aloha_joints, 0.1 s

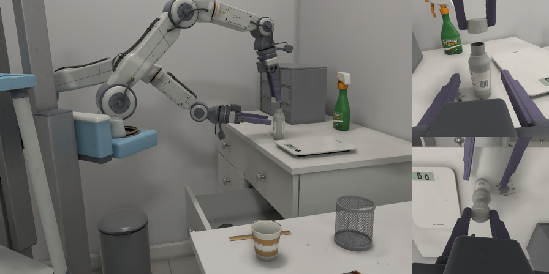R joints 34 35 71 -4 62 -163, 733 -512 499, 14 -17 -98, 77 64 -1, 30. L joints -57 68 65 -1 -33 0, 716 -482 416, 54 -83 -16, -84 -54 0, 67. Torso joints 642. Camera -513 -1001 692, 82 52 -24, 53 -85 -3
[-0.990, 1.181, 1.127, -0.010, -0.574, 0.006, 0.84, 0.598, 0.610, 1.240, -0.074, 1.081, -2.836, 0.37, 0.642]

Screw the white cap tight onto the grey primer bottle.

[-0.993, 1.334, 0.800, 0.015, -0.400, -0.015, 0.79, 0.598, 0.609, 1.240, -0.074, 1.081, -2.836, 0.34, 0.642]
